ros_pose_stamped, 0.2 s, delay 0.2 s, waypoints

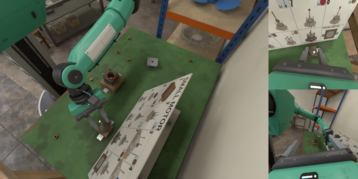R 323 -309 329, 14 99 -7, 90 -10 42, 110. L 608 -114 105, 48 -17 -86, -33 -94 0, 34. Base. Camera 795 -177 617, -27 42 -87, 84 54 0
right_pose: {position: {x: 0.3234, y: -0.3094, z: 0.3291}, orientation: {x: -0.437, y: -0.586, z: -0.600, w: 0.325}}
right_gripper: {position: 0.1100}
left_pose: {position: {x: 0.6079, y: -0.1136, z: 0.1055}, orientation: {x: 0.951, y: -0.162, z: 0.260, w: 0.047}}
left_gripper: {position: 0.0337}
base: {forward: 0.0000, left: 0.0000, turn_left: 0.000}

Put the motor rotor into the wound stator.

right_pose: {position: {x: 0.3230, y: -0.3095, z: 0.3292}, orientation: {x: -0.437, y: -0.586, z: -0.600, w: 0.324}}
left_pose: {position: {x: 0.6074, y: -0.1138, z: 0.1028}, orientation: {x: 0.953, y: -0.161, z: 0.253, w: 0.045}}
base: {forward: 0.0002, left: 0.0001, turn_left: 0.000}
